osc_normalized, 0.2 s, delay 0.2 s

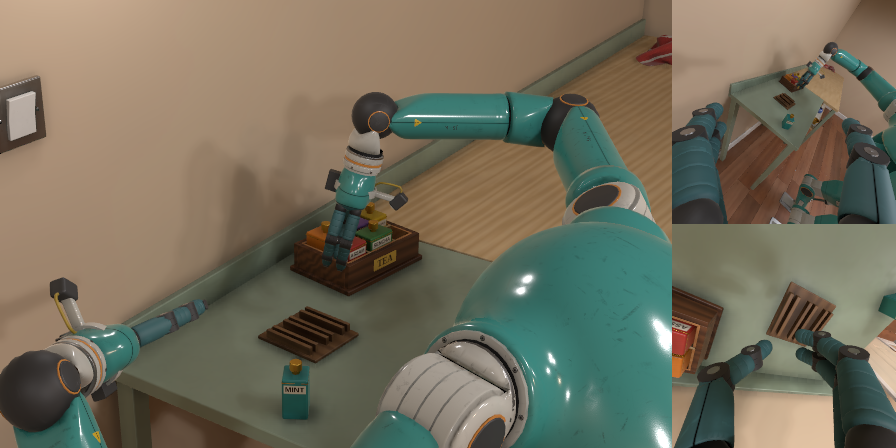R 542 -285 128, 15 20 -97, -42 90 12, 25, tips 0 -22 146, 12 20 147, -12 21 147. L 431 283 300, 37 -89 -27, -81 -45 38, 126, tips 0 75 145, 12 -74 147, -12 -74 147. Base. Camera -337 1046 918, 50 -76 -42, -83 -56 1

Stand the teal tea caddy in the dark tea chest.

[-0.101, 0.270, -0.001, 0.031, -0.052, 0.218, 0.60, 0.000, 0.000, 0.000, 0.000, 0.000, 0.000, 0.000, 0.000, 0.000, 0.000, 0.000, 0.000, 0.000, 0.000, 0.000, -1.00, 0.000, 0.000, 0.000, 0.000, 0.000, 0.000, 0.000, 0.000, 0.000, 0.000, 0.000, 0.000]
